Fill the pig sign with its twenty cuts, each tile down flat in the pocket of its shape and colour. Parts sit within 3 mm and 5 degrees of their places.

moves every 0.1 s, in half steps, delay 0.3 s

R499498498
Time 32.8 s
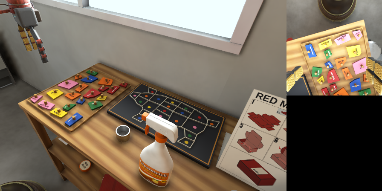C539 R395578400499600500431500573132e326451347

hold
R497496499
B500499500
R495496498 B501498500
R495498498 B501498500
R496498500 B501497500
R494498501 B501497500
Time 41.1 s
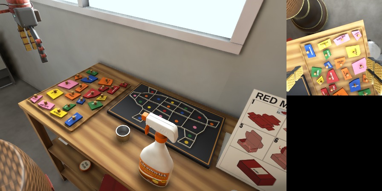C539 R395578400500600499431501573132e396451312

R481496507 B503491500
R482496504 B503491500
R484496503 B503492500
R486496502 B503492500
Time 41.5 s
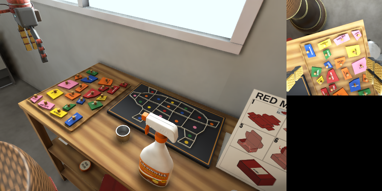C539 R395578400500600499431500573132e399452312

R488496503 B503493500
R488496503 B503494500
R488498503 B502494500
R487498502 B502494500
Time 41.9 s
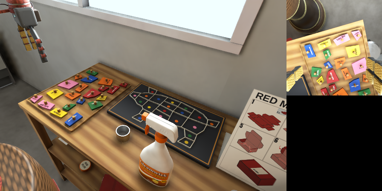C539 R395578400500600499431500573132e401452312

R488498499 B502495500
R491496500 B502495500
R494496501 B501496500
R494496501 B501496500
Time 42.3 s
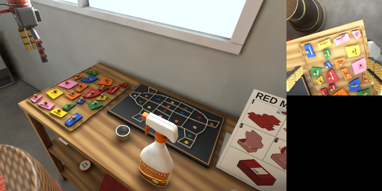C539 R395578400500600499431501573132e403452312

R494496501 B501497500
R495498498 B501497500
R496496497
R496496497 B501499500
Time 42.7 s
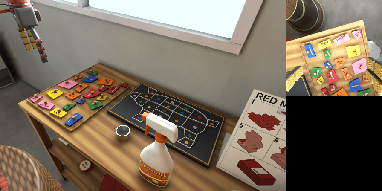C539 R395578400500600499431500573132e404453311

hold
hold
hold
hold
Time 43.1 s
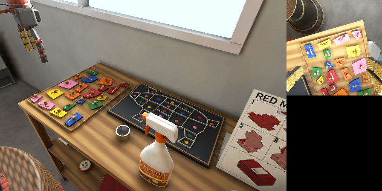C539 R395578399500600499431500573132e405453311

R510496502502502499460
R522498509502504499460
R542500522502512499460
R561504535500520500500
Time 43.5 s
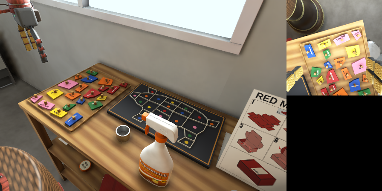C539 R395578400500600499431500573132e405453312

R577516546500530500500
R588526551502536499500
R592538554502538499460
R592546554502540499460
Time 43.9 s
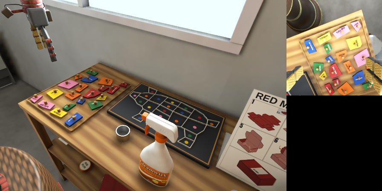C539 R405579406499600499440500580129e407454316

R591556552501542497460
R594562553501542497460
R594568553504540498460
R592572554504540498460
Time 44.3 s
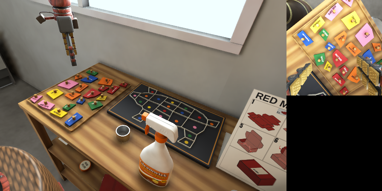C539 R424588418499600499465500594096e414461328

R592574554504540498461
R592574554501542497500
R592570554501542497500
R590568555504540498500
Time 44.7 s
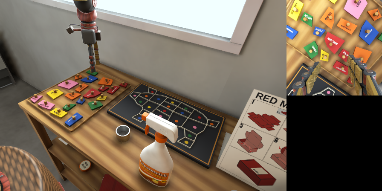C539 R443603430499600499493501600059e424473343

R589562553504538498500
R582556547504536498500
R567546539504528498500
R549540528504518498500
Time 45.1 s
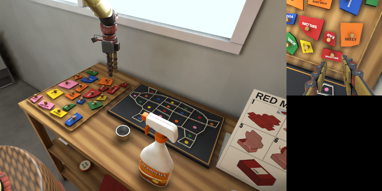C539 R462619442499600499523501597034e435490356

R526526517501510497500
R509514505501504497500
R502504499
hold
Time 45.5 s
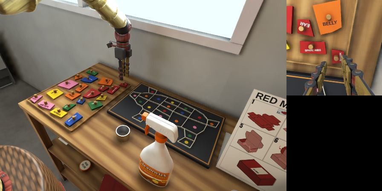C539 R475629450499600499540501592034e443505364

hold
hold
hold
hold
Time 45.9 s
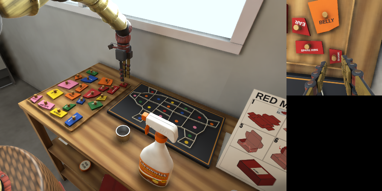C539 R476630451500600500540500591034e444508365

R498494496
R497492495
hold
R500494496
R500496496
hold
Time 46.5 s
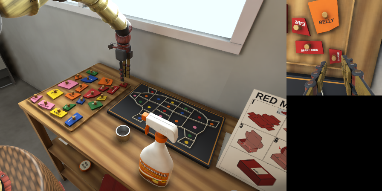C539 R475630451500600500540500592034e444507365

R498502496
R493518499
R488536499
R493544499
R497538499
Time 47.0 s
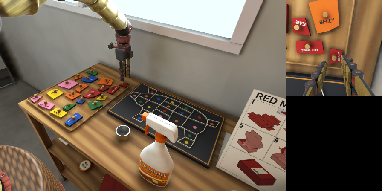C539 R475630451500600500540500592034e444507365

R500520496
hold
hold
hold
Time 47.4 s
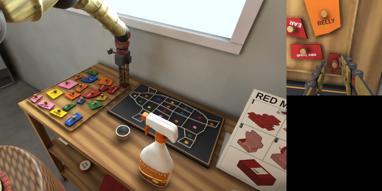C539 R474639451500600499540501591034e444513367

R499496498500500500466
hold
hold
hold
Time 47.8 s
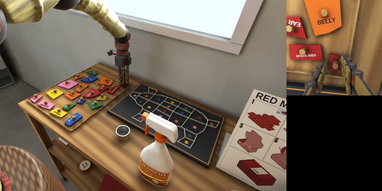C539 R474640451500600500540500592034e444513367

hold
hold
hold
hold
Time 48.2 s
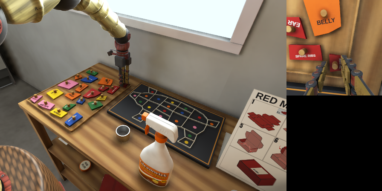C539 R474640451500600499540500591029e444513367

hold
hold
hold
hold
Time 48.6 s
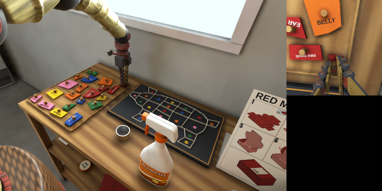C539 R474640451500600500540500592011e444513367

hold
hold
R501482497
R500466496
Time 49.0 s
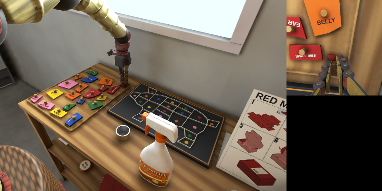C539 R474640451500600499540500591010e444513367

R503448492503498501500
R504440485500494500500
R510442475500480500500
R517454465498464501500
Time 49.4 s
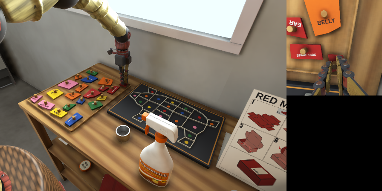C539 R474637451500600500540500592010e444511366

R524474453498446501500
R528488447500432500500
R528496442500424500500
R528496442499422498500
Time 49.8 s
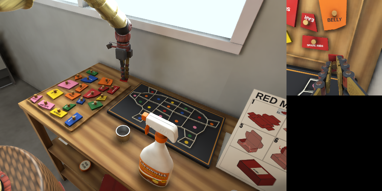C539 R476627447500600500527500596010e444502362

R528496442499420498500
R528496442499420498500
R529496444497420499500
R529496444497420499500
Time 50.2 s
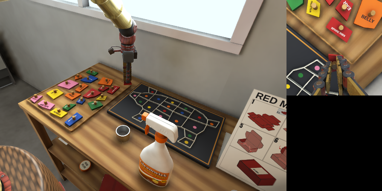C539 R482625436500600501476499597010e447496356

R528498442500418500500
R528496442500418500500
R528496442499420498500
R528496442499420498500
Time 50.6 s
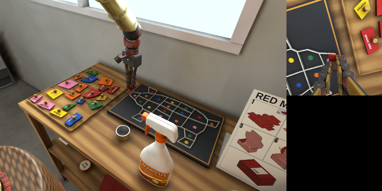C539 R488626425500600500427500568010e450492350

R529496444499420498500
R529496444497420499500
R529496444497420499500
R528496442500420500500
